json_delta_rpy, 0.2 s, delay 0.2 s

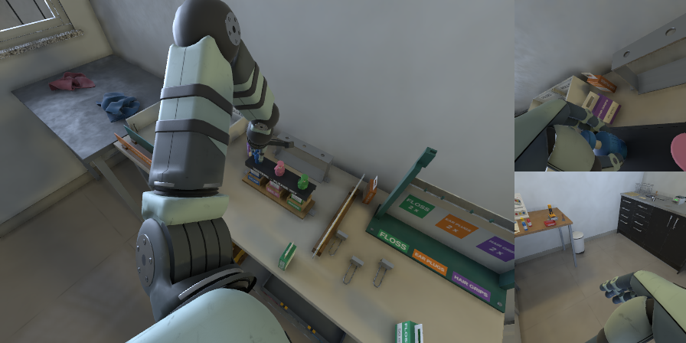R 468 -372 1325, 64 -26 -73, -57 -79 -21, 81, tips 13 -10 103, 18 89 104, 3 90 105, -11 90 102. L 389 522 952, -4 -4 -100, -45 -89 6, 24, tips 13 -21 104, 18 -57 105, 3 -58 105, -10 -52 102. Base. Head 58 50. Camera 95 67 1516, 34 54 -77, 85 -53 0

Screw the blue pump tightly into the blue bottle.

{"left": {"grip": 0.11}}
